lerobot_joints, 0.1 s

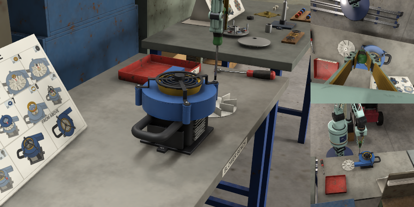R joints 8 16 118 0 46 -161, 618 -81 316, 0 0 -100, 45 89 0, 30. Torso joints 104. Base. Camera 817 1106 603, -3 -92 -40, -100 3 0
{"j1.pos": 7.9, "j2.pos": 15.7, "j3.pos": 117.7, "j4.pos": 0.1, "j5.pos": 46.3, "j6.pos": -161.3, "grip.pos": 17, "t1.pos": 103.6, "forward.pos": 0.0, "left.pos": 0.0, "turn_left.pos": 0.0}

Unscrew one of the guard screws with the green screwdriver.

{"j1.pos": 7.9, "j2.pos": 15.8, "j3.pos": 117.8, "j4.pos": 0.2, "j5.pos": 46.2, "j6.pos": -168.4, "grip.pos": 0, "t1.pos": 103.6, "forward.pos": -0.1, "left.pos": 0.1, "turn_left.pos": 0.0}
